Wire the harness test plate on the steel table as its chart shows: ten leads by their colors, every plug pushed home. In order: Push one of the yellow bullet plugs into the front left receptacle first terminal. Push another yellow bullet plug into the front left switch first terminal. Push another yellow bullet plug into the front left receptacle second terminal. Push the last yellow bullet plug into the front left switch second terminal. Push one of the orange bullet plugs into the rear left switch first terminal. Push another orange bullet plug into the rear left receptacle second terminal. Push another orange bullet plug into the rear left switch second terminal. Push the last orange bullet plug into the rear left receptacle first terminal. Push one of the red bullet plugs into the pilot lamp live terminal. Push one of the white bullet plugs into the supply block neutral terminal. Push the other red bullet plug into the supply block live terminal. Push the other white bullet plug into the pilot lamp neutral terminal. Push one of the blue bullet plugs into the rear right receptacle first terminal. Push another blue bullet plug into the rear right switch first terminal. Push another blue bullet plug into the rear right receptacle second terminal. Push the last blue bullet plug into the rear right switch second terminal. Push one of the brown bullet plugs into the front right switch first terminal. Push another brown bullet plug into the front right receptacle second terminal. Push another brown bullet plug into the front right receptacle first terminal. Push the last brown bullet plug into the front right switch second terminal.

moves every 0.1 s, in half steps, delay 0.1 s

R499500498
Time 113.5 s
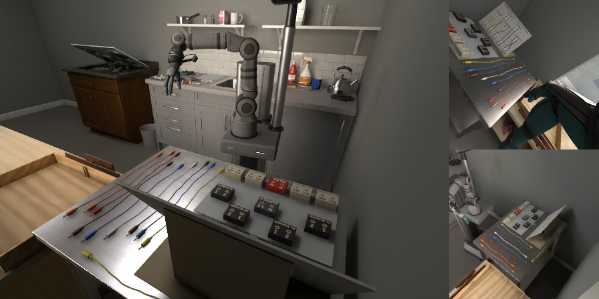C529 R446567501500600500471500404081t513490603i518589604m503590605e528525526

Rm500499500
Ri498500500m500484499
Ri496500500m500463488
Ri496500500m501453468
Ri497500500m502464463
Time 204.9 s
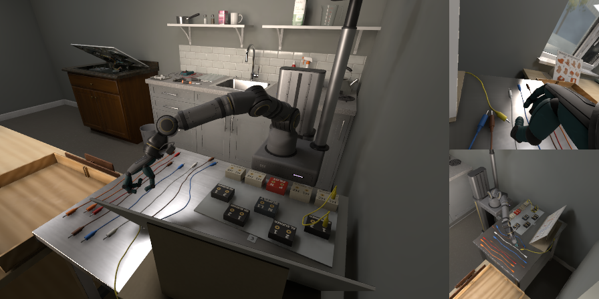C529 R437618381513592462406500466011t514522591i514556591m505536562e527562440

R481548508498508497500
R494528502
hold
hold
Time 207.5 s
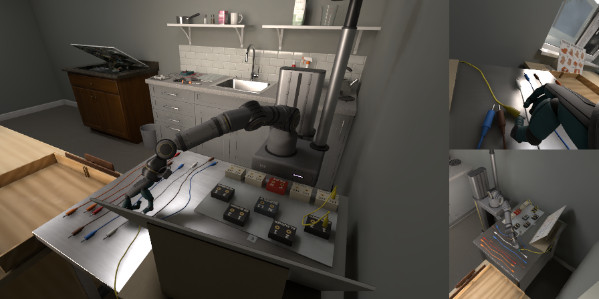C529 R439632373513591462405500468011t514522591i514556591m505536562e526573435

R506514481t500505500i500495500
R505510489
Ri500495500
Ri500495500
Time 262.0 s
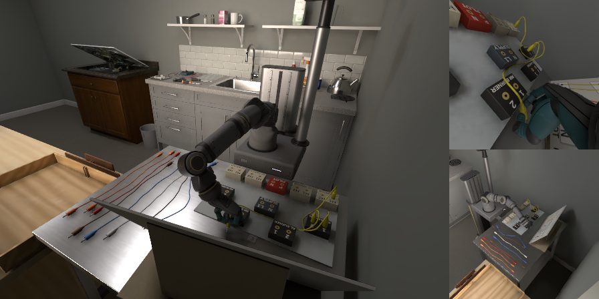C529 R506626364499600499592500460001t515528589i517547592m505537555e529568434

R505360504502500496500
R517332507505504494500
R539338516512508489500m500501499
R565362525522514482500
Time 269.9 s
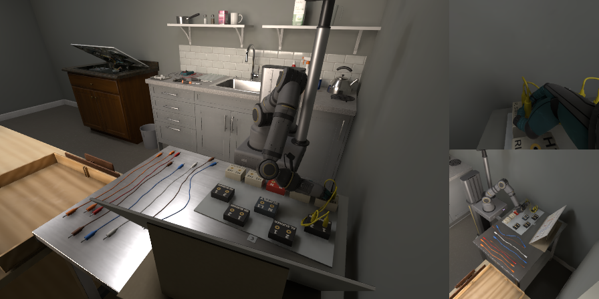C529 R586624394572561533554480418000t519536589i516541591m505537552e559545446

R497496500t496498499i500502498m500499503
Rt495490501i498512500m500498507
Rt495488502i498512501m500499508
R493496497506502501500t496489502i498510501
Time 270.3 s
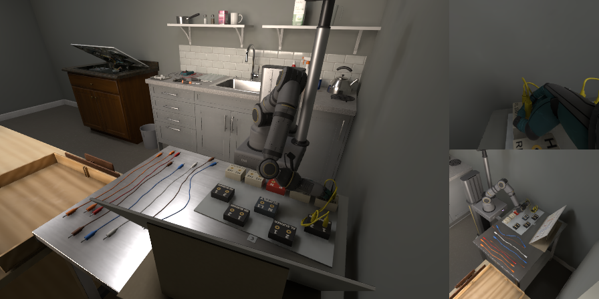C529 R587623394573561533553480418000t517531589i516548591m505536557e558545446

R493494497512502506500t497491501i499505501m500501503
R492490496517502510500i500501500
R489486495522502514500m500501501
R489484495522500514500t498498500m500500501
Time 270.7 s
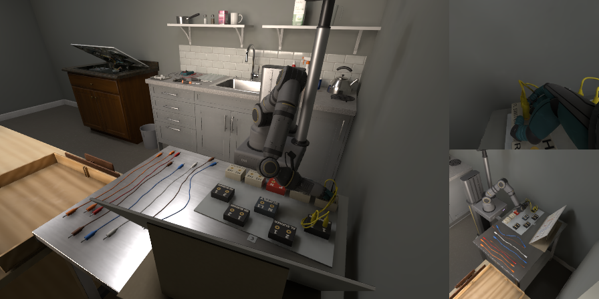C529 R585622393570561537553489416012t514521591i515554592m505536562e559544447

R491486494521502512500t500502500
Rt501504500
R496494498
R497498500501500502500
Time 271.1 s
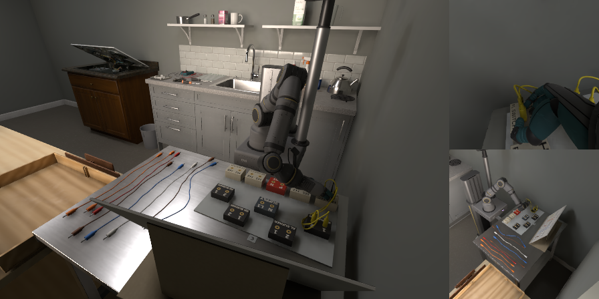C529 R584621393567561542553500415009t514524591i515554592m505536562e559543448

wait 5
R498498501
hold
R498496501
hold
hold
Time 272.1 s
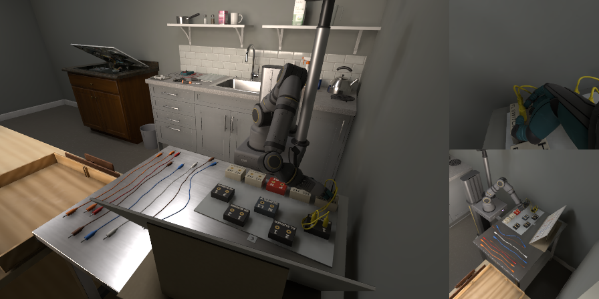C529 R584620393567561542553500415008t514524591i515554592m505536563e559542449

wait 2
Rt500503500i500495500
hold
Rt500503500i500495500
Rt501503500i501495500
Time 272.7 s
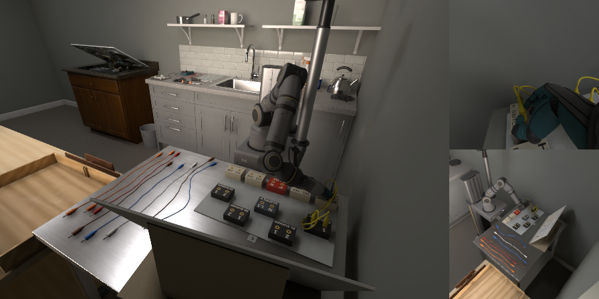C529 R584620393567561542553500415004t514527591i515550592m505536562e559542449

Rt500502500i500499500
Rt500500499i500498499
Rt501504497i501494497m500500498
Rt501508496i502490495m500500497
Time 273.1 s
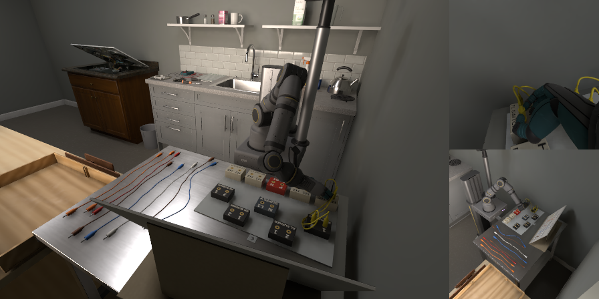C529 R584620393567561542553500415003t514527590i515548592m505536562e559542449

Rt501509496i502490495
Rm500500497
Rt501509496i502490495m500500497
hold
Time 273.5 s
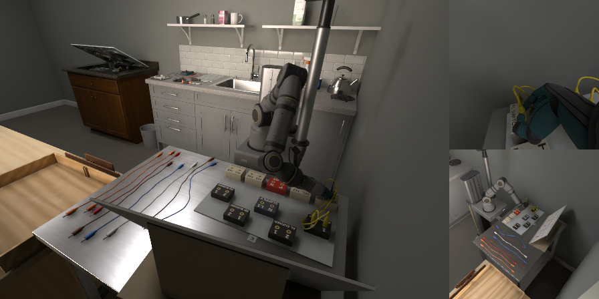C529 R584620393567561542553500415002t515528590i516548592m505536558e559542449

Ri501490494m500500497
hold
hold
Rt501510496m500500498
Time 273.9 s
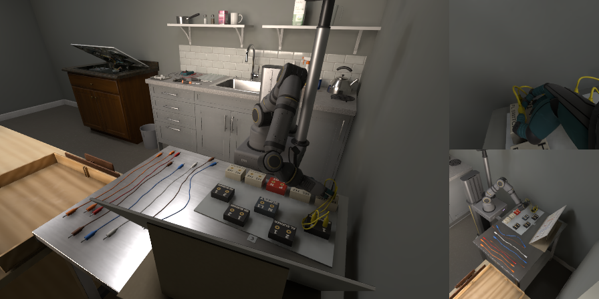C529 R584620393567561542553500415001t514528590i518547592m505536555e559542449

R498500501t502514493i501486491m500501498
Rt501512495i500488493
R498504501499500498500t501509496i500490494m500501499
R496506501496500498500t502512494i502488492
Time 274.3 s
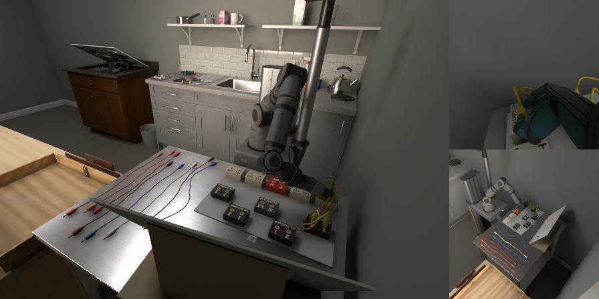C529 R585620393567561542553500415002t514528590i516547593m505537553e559542449

R496508501494500495500t502514493i502486491
R496508501492500496500t502516492i502484490
R496510501491500494500t502517490i503483488
R497510502491500494500t502519489i503481486
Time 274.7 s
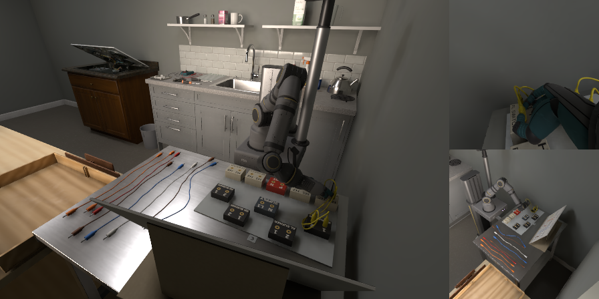C529 R584620393568561539553495416002t515528590i516547592m505538553e559543448

R497512502491500494500t502520488
R497512502492500496500
R497514502492500496500
R498516501494500495500
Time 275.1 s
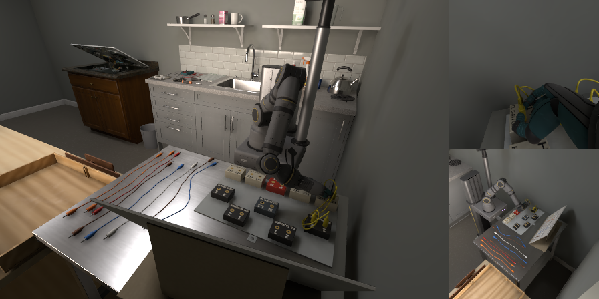C529 R584621393570561537553490416002t516529590i516548592m505538553e558543448

R498516501493500493500
R497518502494500495500
R497516502492500496500
R497514502492500496500
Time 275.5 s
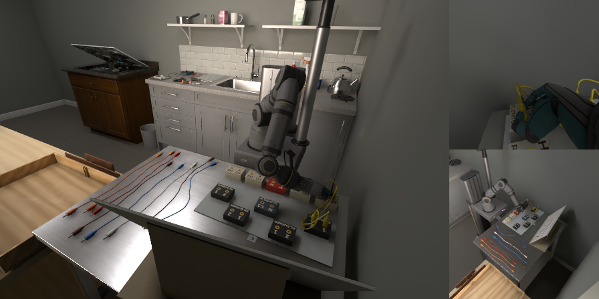C529 R585622393572560534553484417001t518529590i516548592m505538553e558544446

R497512502492500496500
R497514502
hold
R497514502
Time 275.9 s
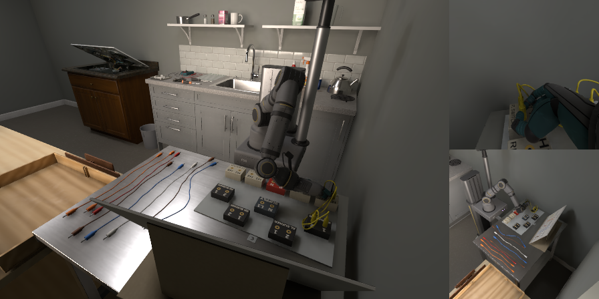C529 R585622393573560532552479417001t518530590i516548592m505538553e557545446

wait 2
R497506502t499510495i502489494
R498500501t499500500i500499500
R498498501t500499500i501500500e507500503
Rt500498500i501501500
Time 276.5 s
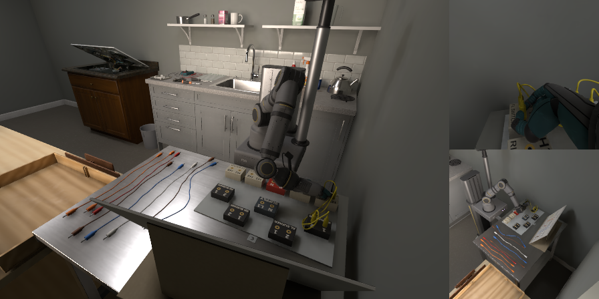C529 R585622393573560532552480417002t518529589i515549593m505538553e557544446

Rt500497500i500501499
Rt500497500i500502499
Rt498493501i499508499m500499503
Rt497495501i499508499m500499506
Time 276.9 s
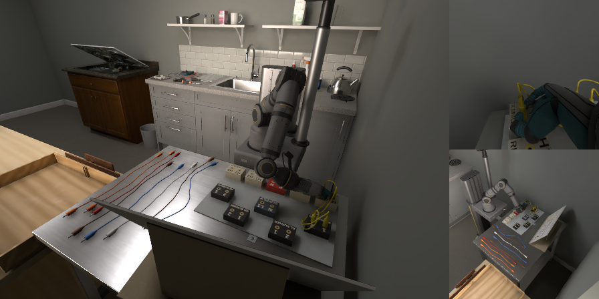C529 R585622393573560532552480417007t518525590i516553592m505537554e558545446

Rt497497501i499505500m500499506
Ri499500500m500500505
Rm500500504
Rt499500500
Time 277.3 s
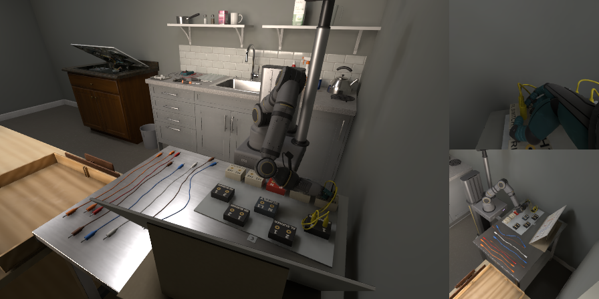C529 R585622393573560532552480417012t516522591i514557592m505536561e558545446

Rt498500500
R486494495
R466484487
R452472481
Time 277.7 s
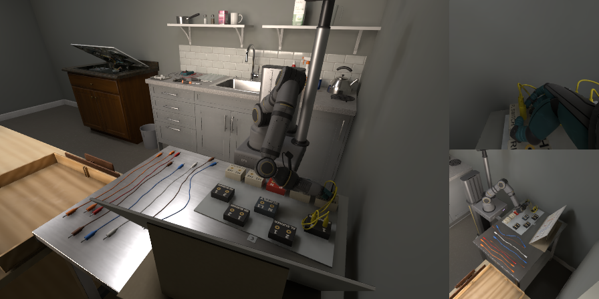C529 R583622392573560532552480417011t514522591i514556592m505536562e557545446

R452460481
R462462485
R480472492
R490484497t501500500
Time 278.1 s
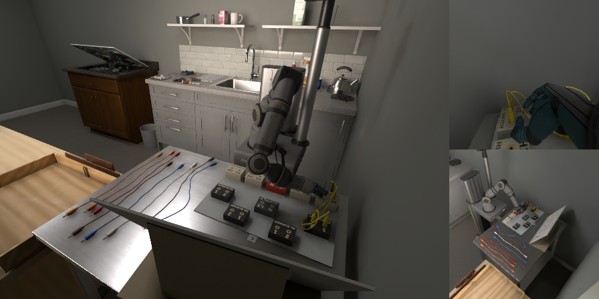C529 R577616389573560532552480417012t514522591i514556592m505536562e555544446

hold
hold
hold
hold
B498497500
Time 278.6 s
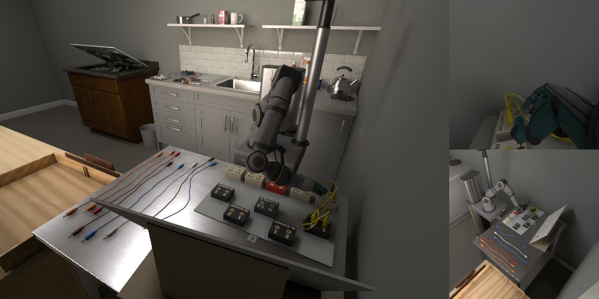C529 R577615389573560532552480417011t515522591i514556592m505536562e555544447

B492488500
B483475500
B474463499
B468455499
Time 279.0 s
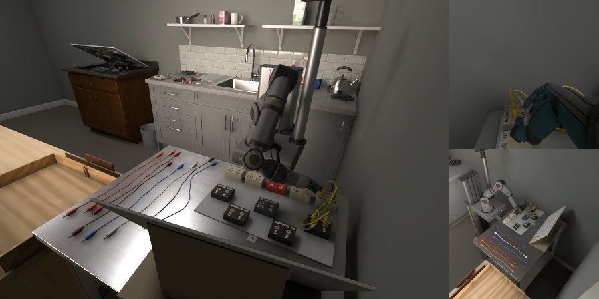C529 R572615398573560532552480417011t515522591i514556592m505536562e550543456

B465451499
B465451500
B468455500
B474464500
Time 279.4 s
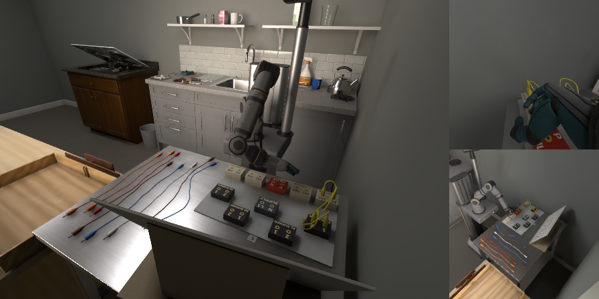C529 R561615420573560532552480417011t515522591i514556592m505536562e539544477

B483475500
B492489500
hold
hold
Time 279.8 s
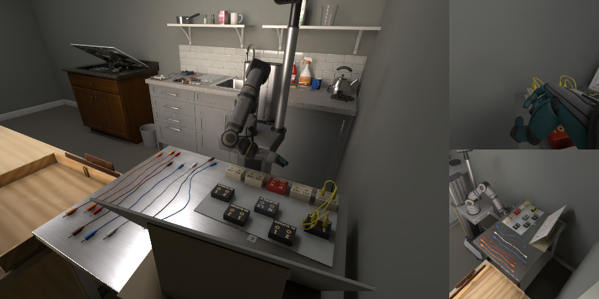C529 R557615427574560532552480417011t515522591i514556592m505536562e536544484

hold
hold
R497492502
R492484503501504502500
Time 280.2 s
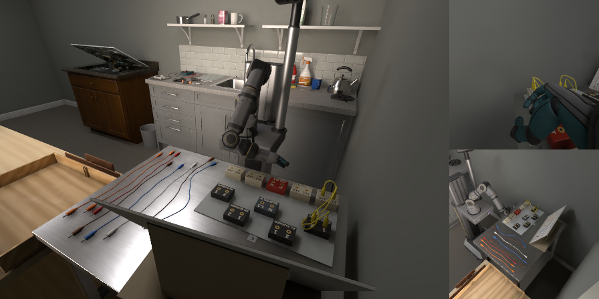C529 R558615426573560532552480417011t515522591i514556592m505536562e536543484

R479474508506510505500
R463468514513516511500
R442472519520526518500
R424482528528534525500
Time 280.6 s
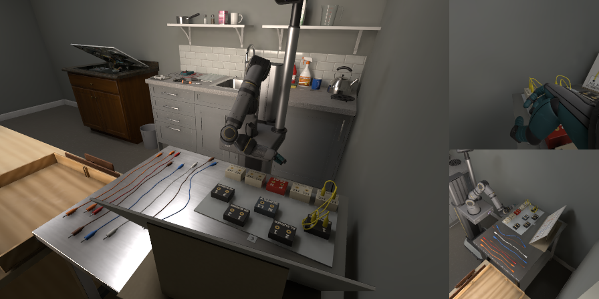C529 R553611428573562529547487413011t515522591i514556592m505536562e535539489

R400490535535544531500
R380494542544554537500
R357496551552564544500
R339496557558574550500e485460589
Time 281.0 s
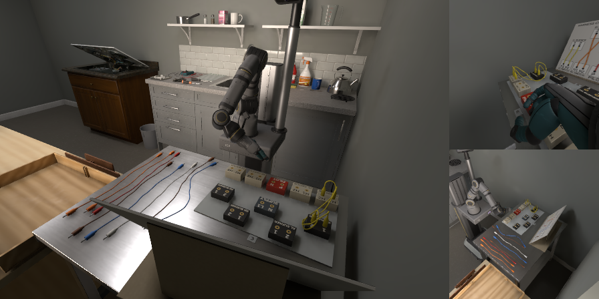C529 R536610434568569525521514403011t515522591i514556592m505536562e532532501

R324496563563580556500e487470581
R315496564566586561500e493480559
R309498564569588561500
R306498563570588563500
